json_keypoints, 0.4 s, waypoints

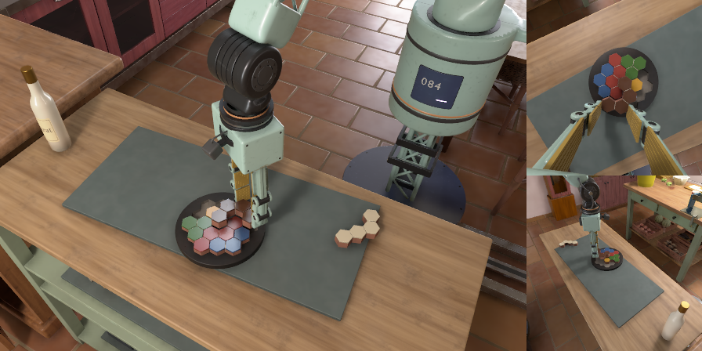R 822 -222 74, 0 1 -100, -52 -86 0, 62. Camera 1307 82 787, -59 -33 -74, -49 87 0
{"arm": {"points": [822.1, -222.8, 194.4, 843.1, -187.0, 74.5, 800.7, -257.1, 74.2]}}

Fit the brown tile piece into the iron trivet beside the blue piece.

{"arm": {"points": [821.7, -222.0, 186.5, 842.8, -188.5, 66.5, 801.2, -255.7, 66.5]}}
